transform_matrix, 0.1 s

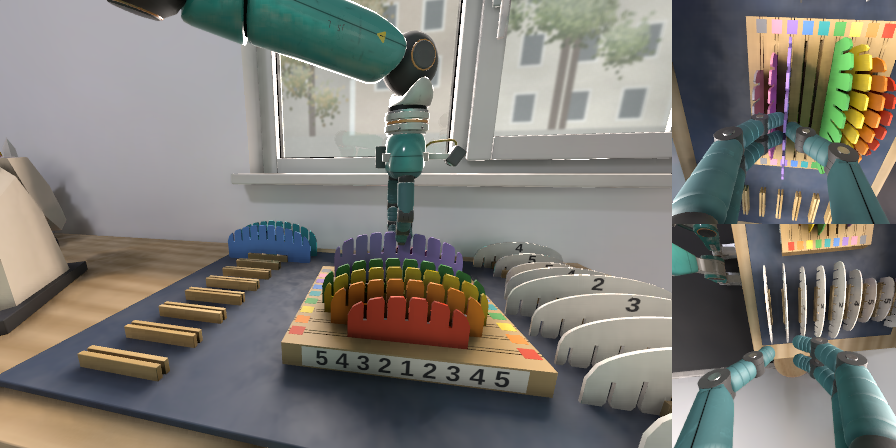R 398 -304 265, 7 1 -100, 100 1 7, 19, tips 0 -19 145, 12 18 147, -12 18 147. L 570 -6 128, 6 -1 -100, -100 -5 -6, 0, tips 0 9 145, 12 -7 146, -12 -6 146. Base. Head 12 12. Camera 189 19 220, 96 20 -21, 21 -98 0
right matrix: -0.007 0.998 0.068 0.398 1.000 0.007 0.007 -0.304 0.007 0.069 -0.998 0.265; gripper: 0.019; thumb: 0.000 -0.019 0.145; index: 0.012 0.018 0.147; middle: -0.012 0.018 0.147
left matrix: 0.048 -0.997 0.059 0.570 -0.999 -0.049 -0.012 -0.006 0.014 -0.059 -0.998 0.128; gripper: 0.000; thumb: 0.000 0.009 0.145; index: 0.012 -0.007 0.146; middle: -0.012 -0.006 0.146
base: 0.000 0.000 0.000
head: 0.207 0.208

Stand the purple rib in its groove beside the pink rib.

right gripper: 0.020; thumb: 0.000 -0.019 0.146
left matrix: 0.040 -0.997 0.073 0.570 -0.999 -0.039 0.009 -0.007 -0.006 -0.073 -0.997 0.125; thumb: 0.000 0.002 0.142; index: 0.012 -0.001 0.144; middle: -0.012 -0.002 0.144
